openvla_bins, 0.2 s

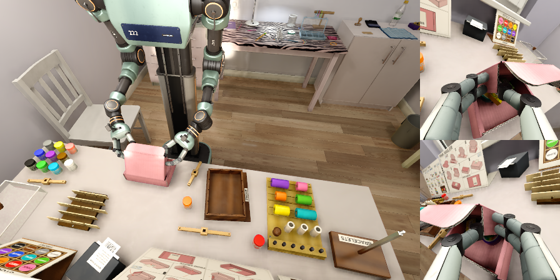R -357 64 888, 39 89 -25, -90 42 10, 4, tips 0 -8 146, 12 11 147, -12 14 148. L -183 88 871, -65 75 -14, -76 -64 8, 4, tips 0 10 146, 12 -9 147, -12 -11 148. Base. Camera 817, 1 -67 -74

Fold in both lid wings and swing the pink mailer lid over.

129 127 138 106 124 131 0 128 126 129 128 129 129 128 129 128 129 127 138 104 126 131 0 128 130 129 128 127 129 128 127 128 128 128 128
